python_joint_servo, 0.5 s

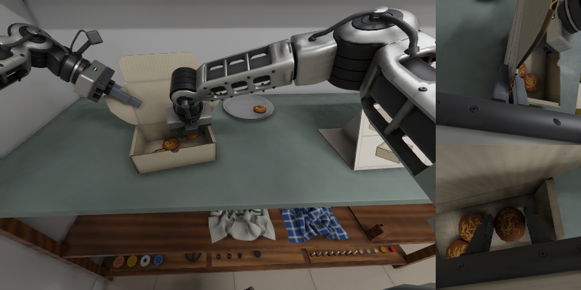R joints 105 16 -111 90 -104 66 -102, 547 -34 42, 46 0 -89, 1 -100 1, 47. L joints 91 31 -80 56 -52 78 -66, 584 101 147, 1 -74 -67, -100 -1 0, 3. Torso joints 345. Base. Camera 122 -19 365, 72 -17 -67, -23 -97 0
right.servo_j([1.824, 0.277, -1.942, 1.566, -1.808, 1.148, -1.774])
right.gripper.move(0.047)
left.servo_j([1.584, 0.538, -1.399, 0.983, -0.910, 1.355, -1.146])
left.gripper.move(0.003)
torso.move(0.345)
base.move(0.000, 0.000, 0.000)

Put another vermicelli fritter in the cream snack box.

right.servo_j([1.774, 0.259, -1.963, 1.514, -1.845, 1.106, -1.782])
right.gripper.move(0.045)
left.gripper.move(0.000)
